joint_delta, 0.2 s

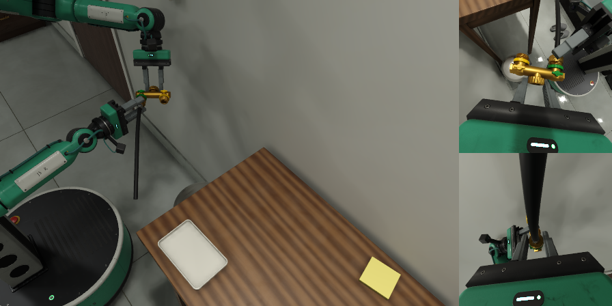R joints -28 -1 -12 118 -42 -4 -51, 475 -147 123, 99 13 -4, -4 5 -100, 30. L joints 58 7 -70 72 -95 83 -70, 548 -111 126, -34 -39 -85, -79 61 3, 33. Torso joints 706. Camera 183 -947 891, 39 48 -78, 77 -63 0

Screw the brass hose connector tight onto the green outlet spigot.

R553622427569706246551487 L499501499504496497502485
